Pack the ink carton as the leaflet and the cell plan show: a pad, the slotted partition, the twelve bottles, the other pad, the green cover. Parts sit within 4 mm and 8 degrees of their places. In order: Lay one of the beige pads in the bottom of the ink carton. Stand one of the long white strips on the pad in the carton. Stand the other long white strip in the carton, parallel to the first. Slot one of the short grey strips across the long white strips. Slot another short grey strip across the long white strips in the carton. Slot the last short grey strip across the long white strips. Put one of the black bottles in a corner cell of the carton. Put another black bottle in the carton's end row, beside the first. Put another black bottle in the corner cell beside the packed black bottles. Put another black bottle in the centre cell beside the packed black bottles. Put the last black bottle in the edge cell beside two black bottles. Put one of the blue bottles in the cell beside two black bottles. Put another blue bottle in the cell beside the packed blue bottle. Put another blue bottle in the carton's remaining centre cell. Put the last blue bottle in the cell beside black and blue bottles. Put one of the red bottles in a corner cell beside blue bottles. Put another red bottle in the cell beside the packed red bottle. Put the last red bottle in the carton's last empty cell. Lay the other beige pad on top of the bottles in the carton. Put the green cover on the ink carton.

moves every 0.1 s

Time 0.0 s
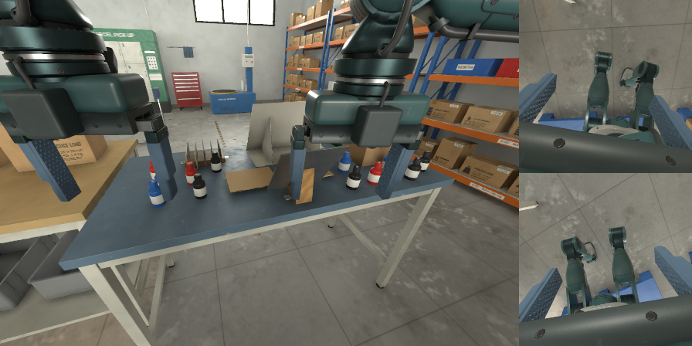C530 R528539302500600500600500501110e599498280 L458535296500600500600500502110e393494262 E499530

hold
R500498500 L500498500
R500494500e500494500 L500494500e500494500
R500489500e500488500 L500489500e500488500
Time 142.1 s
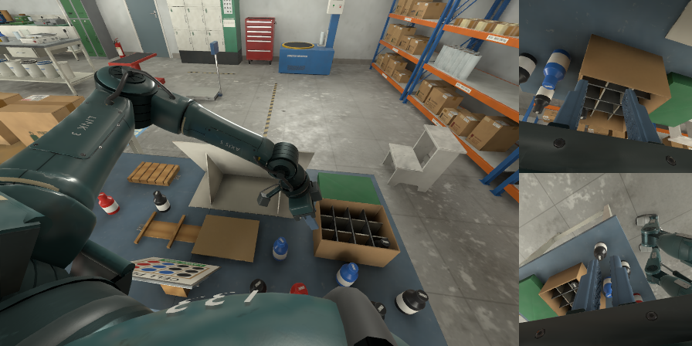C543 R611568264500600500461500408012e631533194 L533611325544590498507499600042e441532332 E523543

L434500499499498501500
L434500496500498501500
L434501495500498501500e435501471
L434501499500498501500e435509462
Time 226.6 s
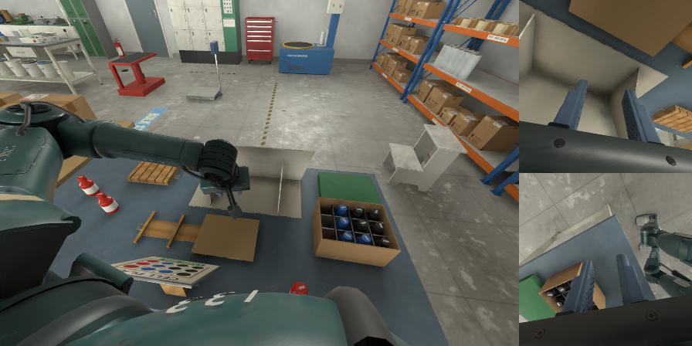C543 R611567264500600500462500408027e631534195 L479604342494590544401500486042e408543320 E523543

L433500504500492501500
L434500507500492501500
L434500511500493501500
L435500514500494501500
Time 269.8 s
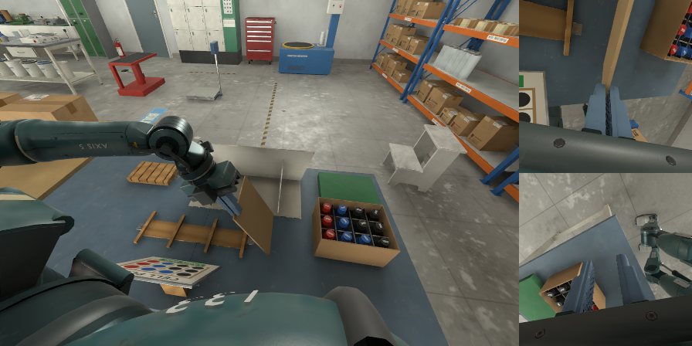C543 R611567264500600500462500408027e632534195 L490592317544590494589456488003e392540306 E523543

L548464499499501498500e540486538
L551468499500500497500e544484535
L554474500500500497500e550486533
Re500501500 L557479499499500497500e552490530
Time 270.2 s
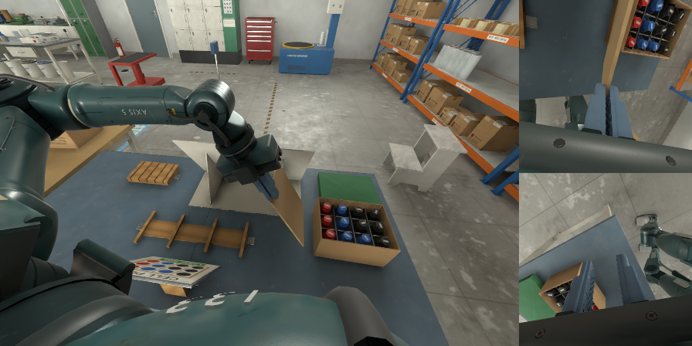C543 R611567264500600500462500408027e631534195 L511578317546588493588453487003e411534322 E523543

L559486499499501496500e554490524
L560494499500501496500
L561498500500500496500
L560502500500500495500
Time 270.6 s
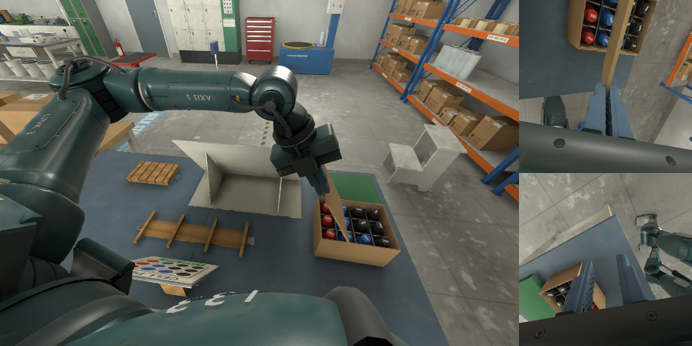C543 R611567264500600500462500408027e632534195 L537573316550586492585450487003e435530331 E523543

L557508500499500496500
L552512500
L539513500500500498500
L525512500
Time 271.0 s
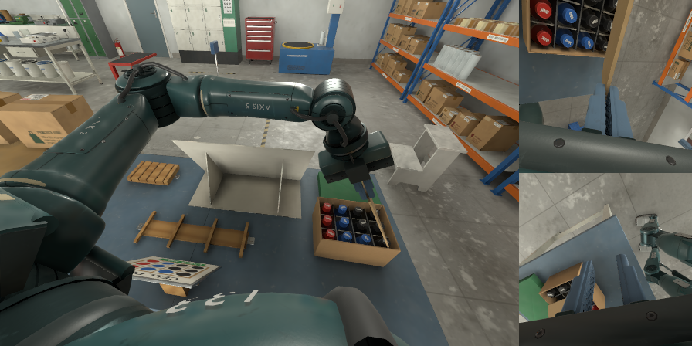C543 R611567264500600500462500408027e631534195 L558577316552585491584447487003e455533332 E523543

L511508501
hold
hold
hold
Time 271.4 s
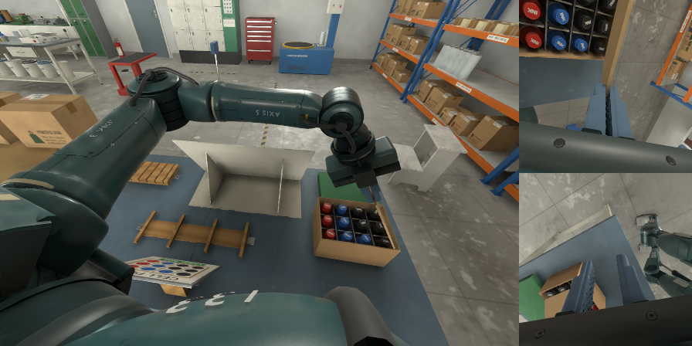C543 R611567264500600500462500408027e632534195 L561579316553584492583446487003e458535332 E523543

hold
hold
L499504503504501496509
L498509506507502493500
L498513505505501492500
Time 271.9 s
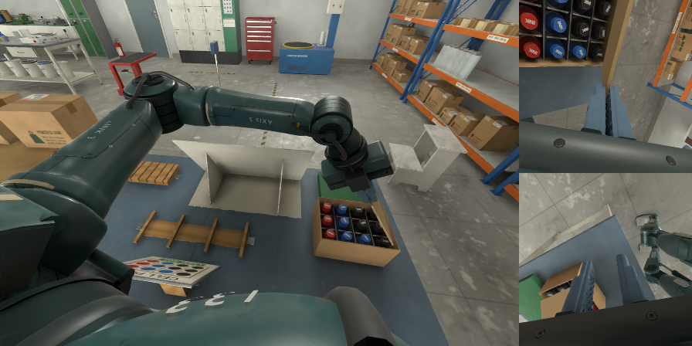C543 R611567264500600500462500408027e632534195 L561582318559581496579442482003e455536333 E523543

L498515502501501493500e489510501
L497515500499501493500
L496513499499500493500
L494511496499500493500
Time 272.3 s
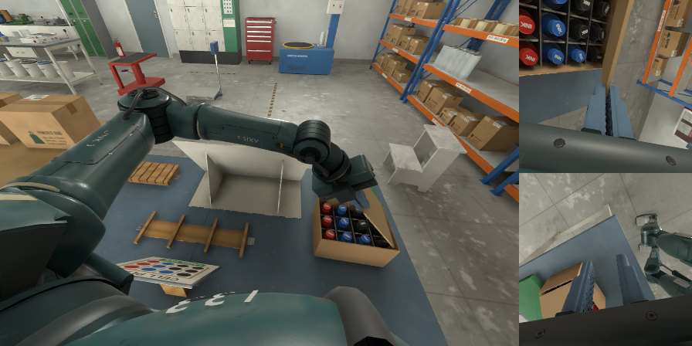C543 R611567264500600500462500408027e632534195 L559589318567574495573434482003e450542333 E523543

L492509493498501493500
L492508497496501493500
L493509504493500493500
L494509509492501493500
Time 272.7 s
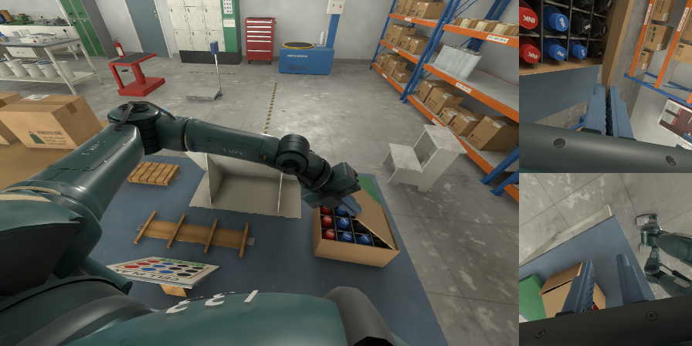C543 R611567264500600500462500408027e632534195 L557592317573567490566426486004e442548332 E523543

L494508509493500494500
L496505506496500496500
hold
hold
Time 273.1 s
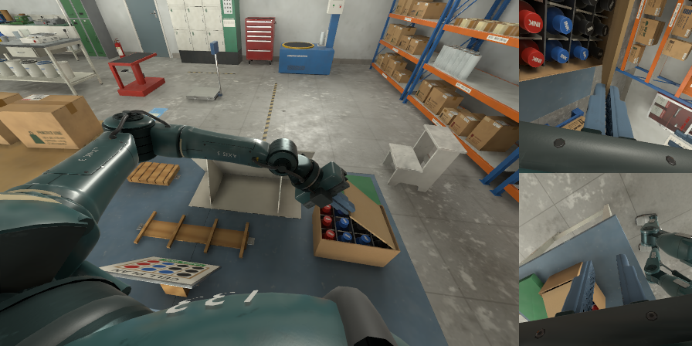C543 R611567264500600500462500408027e631534195 L555594320577562486561422490003e438552331 E523543

hold
hold
hold
L500500499
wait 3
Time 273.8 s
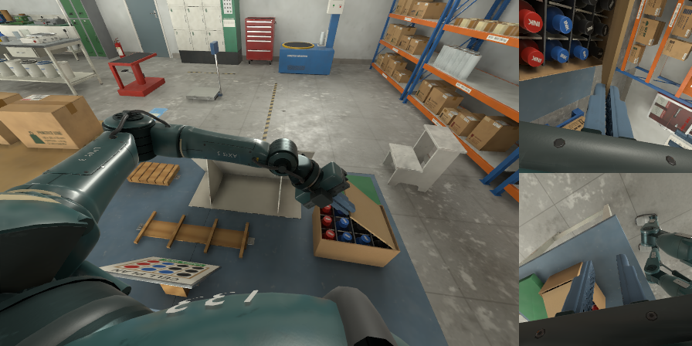C543 R611567264500600500462500408027e631534195 L555594319577562486561422490003e438552331 E523543

L502499500501499501510
L504500500502499502522
L503506501502499504500
L501514502502500507515
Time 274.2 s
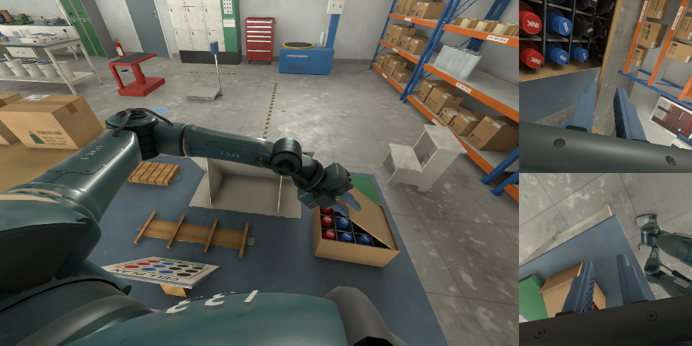C543 R611567264500600500462500408027e631534195 L556595319576564487563423490021e440551331 E523543

L498519503502500511500
L495522502502500513500
L492524502502500514500
L490525502502500513500
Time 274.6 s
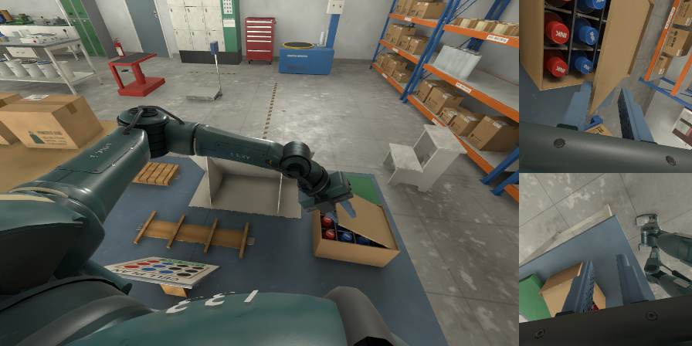C543 R611567264500600500462500408027e631534195 L554603320565576490575435488032e446550332 E523543

L490522501502500509500
L491519501501500505500
L493516501
L494513501
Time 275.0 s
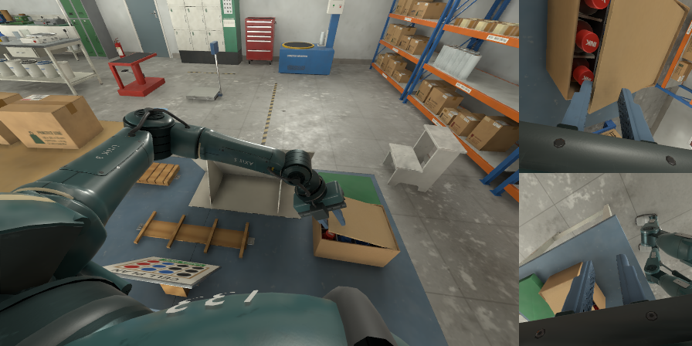C543 R611567264500600500462500408027e631534195 L551612321555583491582444487032e447551332 E523543

L496508501
L497505500
L495503501
L493501501
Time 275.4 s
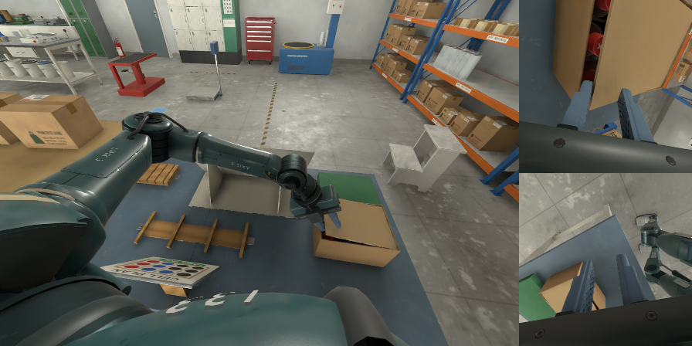C543 R611567264500600500462500408027e631534195 L549615321555583491582444487032e445553332 E523543

L492499501e493496500
L492497501e493495500
L494489501e494491501
L498481501
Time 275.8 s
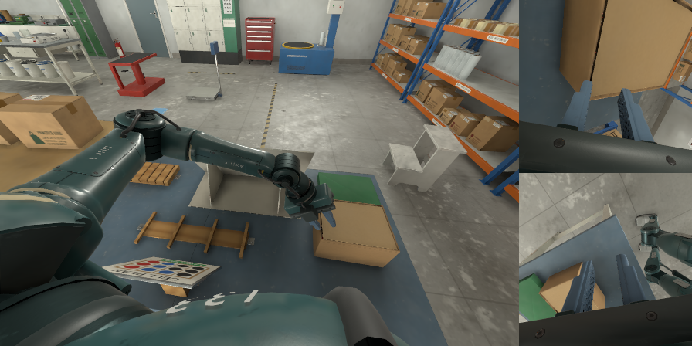C543 R611567264500600500462500408027e632534195 L545613322555583491582444487032e442550332 E523543

L504474500
L511470498
L517468496
L520469496
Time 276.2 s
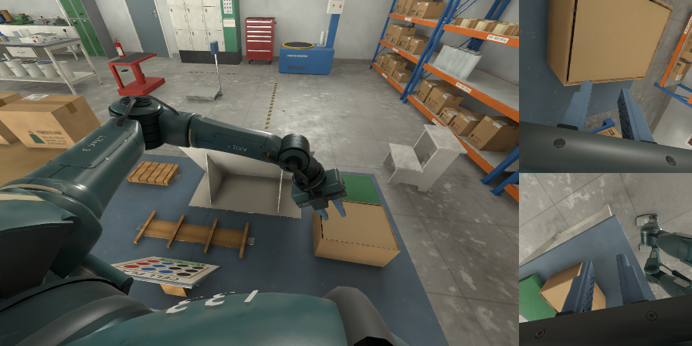C543 R611567264500600500462500408027e632534195 L549601321555583491582444487032e445544333 E523543

L518474496
L513482497
L507491499
hold
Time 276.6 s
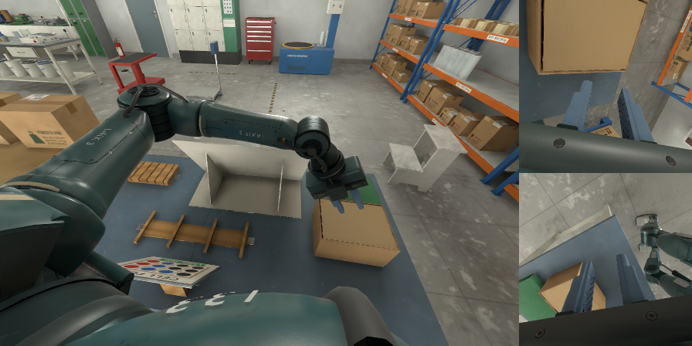C543 R611567264500600500462500408027e631534195 L555593320555583491582444487032e450541333 E523543

L500500501
hold
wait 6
B499499501
L500500501 B498496503
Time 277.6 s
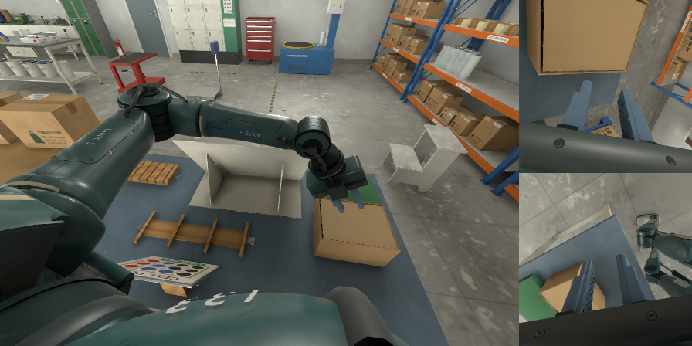C543 R611567264500600500462500408027e631534195 L555593320555583491582444487032e450541333 E523543

B497494505
B496492506
B495491507
B494489509
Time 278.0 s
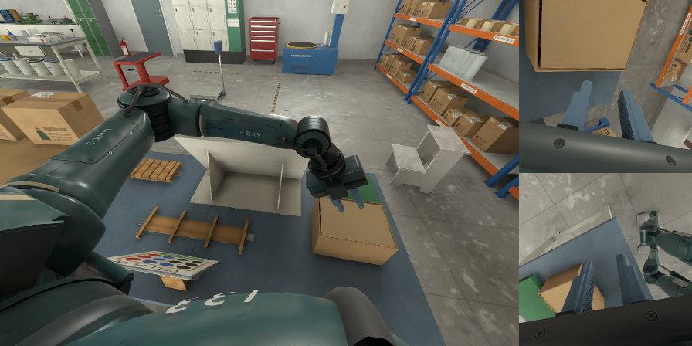C543 R611567264500600500462500408027e631534195 L555593320555583491582444487032e450541333 E523543

B493487511
B492484512
B491483513
B490481515
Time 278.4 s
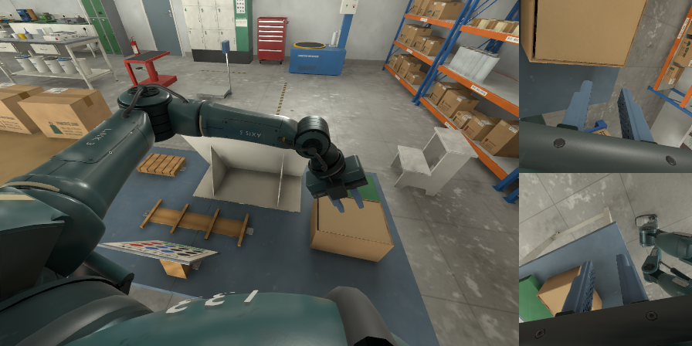C543 R611567264500600500462500408027e631534195 L555593320555583491582444487032e450541334 E523543

B490480517
B489478518
B488476519
B487474520
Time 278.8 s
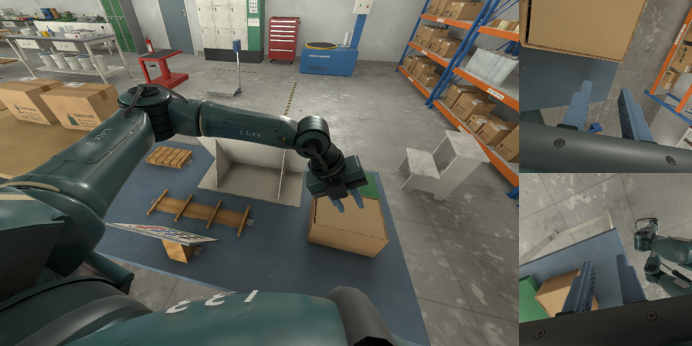C543 R611567264500600500462500408027e630534195 L555593320555583491582444487032e450541334 E523543

B486473521
B486472522
B485470524
B484468525
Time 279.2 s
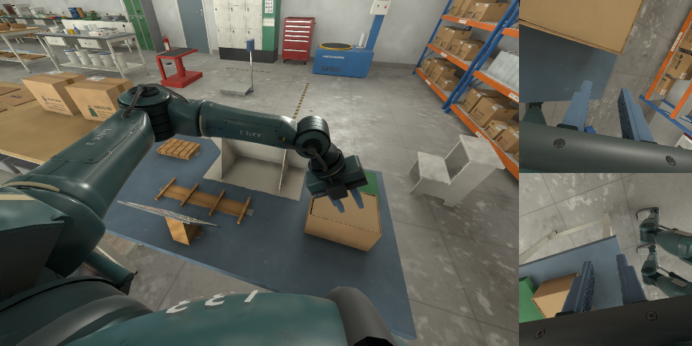C543 R611567264500600500462500408027e630534195 L555593320555583491582444487032e450541335 E523543

B484467526
B483466526
B483465527
B482464528
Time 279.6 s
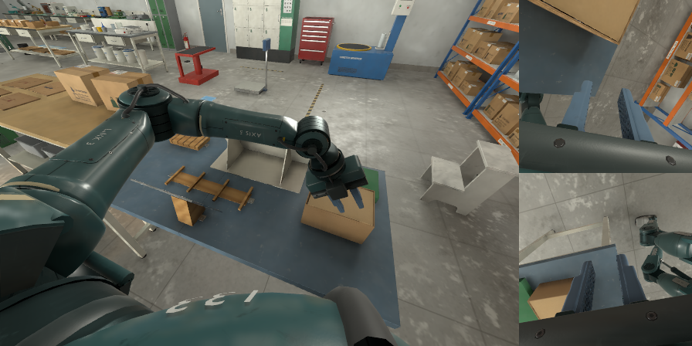C543 R611567264500600500462500408027e630534195 L555593320555583491582444487032e450541335 E523543

B482463529
B481462530
B481462531
B481461531
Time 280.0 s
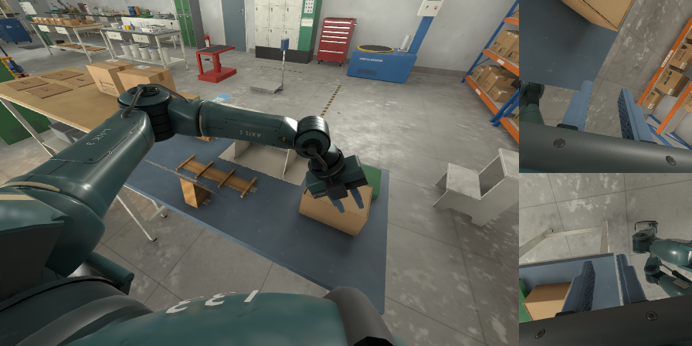C543 R611567264500600500462500408027e630534195 L555593320555583491582444487032e450541335 E523543

B480460531
B480459532
B480459533
B480459533
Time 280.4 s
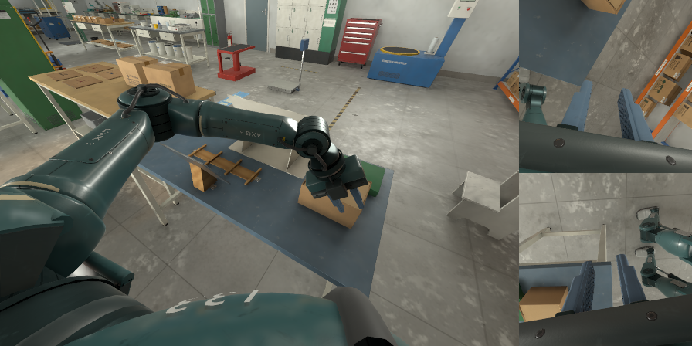C543 R611567264500600500462500408027e630534195 L555593320555583491582444487032e450541335 E523543

B479458532
B479458533
B479458533
B480458533
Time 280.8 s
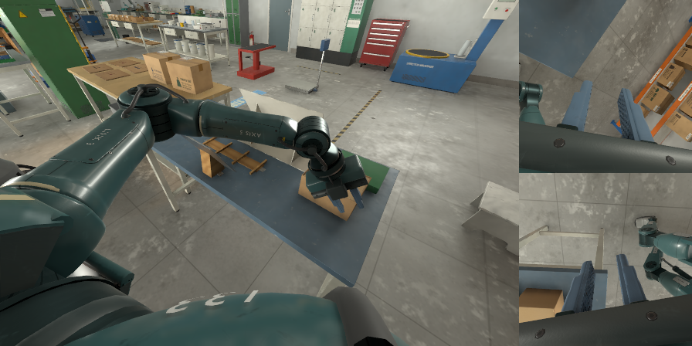C543 R611567264500600500462500408027e630534195 L555593320555583491582444487032e450541335 E523543

B480458533
B480458533
B479458532
B479459532
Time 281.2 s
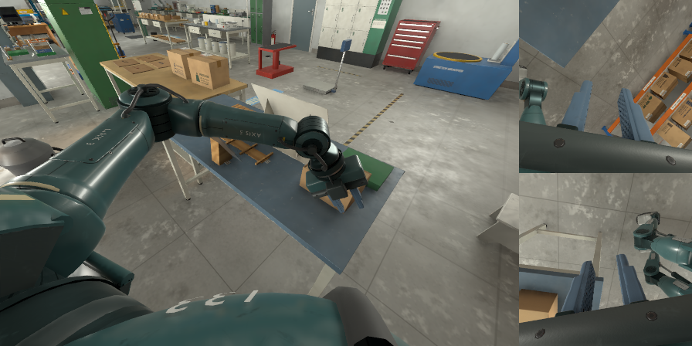C543 R611567264500600500462500408027e630534195 L555593320555583491582444487032e450541335 E523543

B480460532
B481460532
B481461531
B481461530
